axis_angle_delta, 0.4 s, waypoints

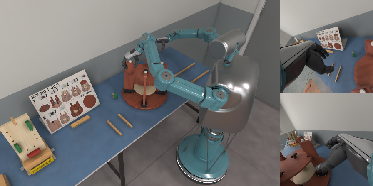R 637 -277 280, -6 87 -49, 99 13 10, 81, tips 15 -2 124, 21 95 126, 4 95 125. L 643 168 401, 0 0 -100, -82 -57 0, 40, tips 15 -19 124, 21 -74 126, 4 -74 125. Base. Camera 116 1125 1216, 31 -65 -70, -90 -44 2

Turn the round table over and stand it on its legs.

right position: 0.0 0.0 0.0; rotation: 0.04 -0.46 -0.89 0.1; gripper: 8.1; thumb: 0.0 0.0 0.0; middle: 0.0 0.0 0.0
left position: 0.0 0.0 0.0; rotation: 0.86 0.50 0.14 0.1; gripper: 4.0; thumb: 0.0 0.0 0.0; index: 0.0 0.1 0.0; middle: 0.0 0.0 0.0
base: -0.2 -3.8 10.0
